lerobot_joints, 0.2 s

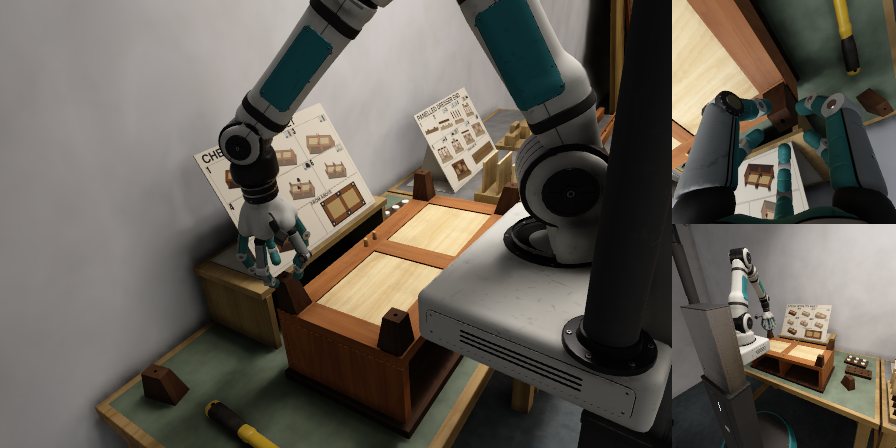R joints -27 18 117 -5 47 22, 470 194 996, 0 -7 -100, 99 14 -1, 55, tips 0 -36 146, 34 -11 146, 19 29 146, -20 29 146, -34 -11 147. Torso joints 714. Base. Camera -135 651 1457, 62 -63 -46, -75 -66 -11
{"j1.pos": -27.2, "j2.pos": 18.0, "j3.pos": 116.9, "j4.pos": -4.9, "j5.pos": 47.1, "j6.pos": 22.5, "grip.pos": 34, "thumb_x.pos": 0.0, "thumb_y.pos": -36.2, "thumb_z.pos": 146.4, "index_x.pos": 34.0, "index_y.pos": -10.8, "index_z.pos": 146.4, "middle_x.pos": 19.2, "middle_y.pos": 28.9, "middle_z.pos": 146.2, "ring_x.pos": -20.0, "ring_y.pos": 28.7, "ring_z.pos": 146.2, "little_x.pos": -33.6, "little_y.pos": -10.5, "little_z.pos": 146.6, "t1.pos": 714.4, "forward.pos": 0.0, "left.pos": 0.0, "turn_left.pos": 0.0}

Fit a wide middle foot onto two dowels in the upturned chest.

{"j1.pos": -28.5, "j2.pos": 20.7, "j3.pos": 110.5, "j4.pos": -4.6, "j5.pos": 51.1, "j6.pos": 14.9, "grip.pos": 47, "thumb_x.pos": 0.0, "thumb_y.pos": -45.7, "thumb_z.pos": 146.4, "index_x.pos": 43.4, "index_y.pos": -14.1, "index_z.pos": 146.2, "middle_x.pos": 26.7, "middle_y.pos": 36.9, "middle_z.pos": 146.2, "ring_x.pos": -26.7, "ring_y.pos": 36.4, "ring_z.pos": 146.0, "little_x.pos": -43.1, "little_y.pos": -14.1, "little_z.pos": 146.6, "t1.pos": 714.3, "forward.pos": 0.0, "left.pos": 0.0, "turn_left.pos": 0.0}
